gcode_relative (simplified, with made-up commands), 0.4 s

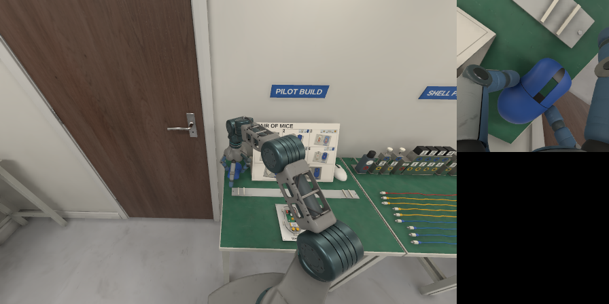R 649 24 52, 0 0 -100, 33 95 0, 57, tips 0 -38 158, 112 0 148, 0 38 158, -117 0 144. Base. Camera 24 151 705, 76 -11 -64, -15 -99 0

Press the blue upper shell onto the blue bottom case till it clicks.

G91 G1 X-28.2 Y1.4 Z58.8 A0.0 B-0.2 C-0.4 S42.2
